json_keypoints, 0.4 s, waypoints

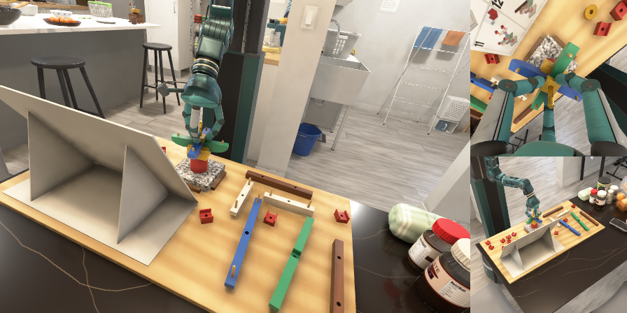R 385 85 148, 2 -2 -100, -99 -15 -2, 26, tips 0 -17 151, 19 11 152, -21 12 152. Base. Camera 888 321 444, -82 -21 -54, -32 94 12
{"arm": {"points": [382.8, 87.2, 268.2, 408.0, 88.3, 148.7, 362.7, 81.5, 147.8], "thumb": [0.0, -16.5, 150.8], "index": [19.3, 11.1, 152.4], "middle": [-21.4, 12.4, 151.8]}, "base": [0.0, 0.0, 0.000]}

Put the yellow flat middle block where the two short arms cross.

{"arm": {"points": [382.7, 87.5, 267.2, 411.4, 88.9, 147.7, 359.0, 81.1, 146.8], "thumb": [0.0, -20.7, 150.7], "index": [22.7, 13.2, 151.7], "middle": [-25.2, 14.3, 152.1]}}
